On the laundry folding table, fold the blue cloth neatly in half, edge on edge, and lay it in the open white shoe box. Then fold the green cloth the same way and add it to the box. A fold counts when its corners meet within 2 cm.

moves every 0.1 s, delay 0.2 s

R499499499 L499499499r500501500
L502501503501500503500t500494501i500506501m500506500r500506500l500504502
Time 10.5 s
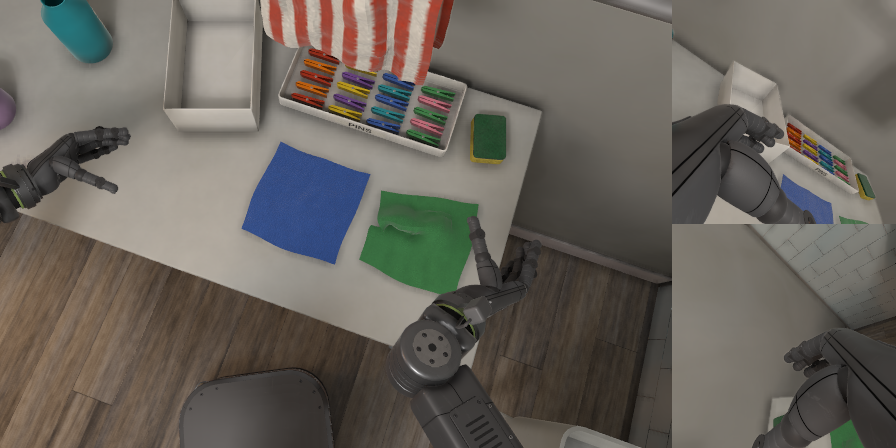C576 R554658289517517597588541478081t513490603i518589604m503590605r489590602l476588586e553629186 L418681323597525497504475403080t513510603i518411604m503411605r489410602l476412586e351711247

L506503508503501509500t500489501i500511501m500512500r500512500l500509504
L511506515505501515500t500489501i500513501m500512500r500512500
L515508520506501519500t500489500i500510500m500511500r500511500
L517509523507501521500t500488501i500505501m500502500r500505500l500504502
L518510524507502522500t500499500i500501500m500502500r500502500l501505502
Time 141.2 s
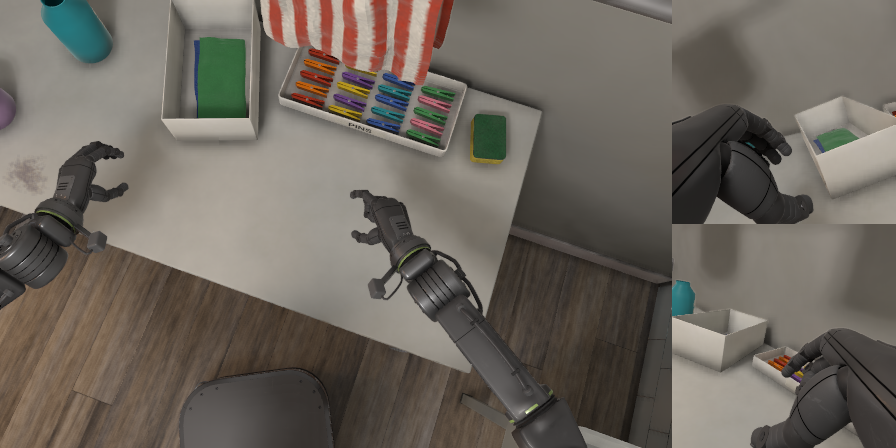C576 R509708309444578529496462593035t512506605i513572605m505536562r492534556l482532550e571669211 L411701326536583543512542410039t513487604i517435605m503434605r489434602l477433592e337694243

hold
hold
hold
hold
hold
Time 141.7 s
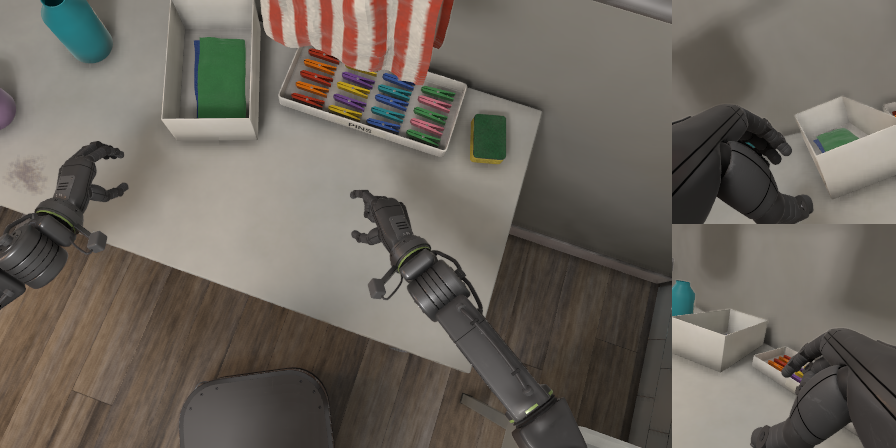C576 R509708309444578529496462593035t512506605i513572605m505536562r492534556l482532550e571669211 L411701326536583543512542410039t513487604i517435605m503434605r489434602l477433592e337694243

done
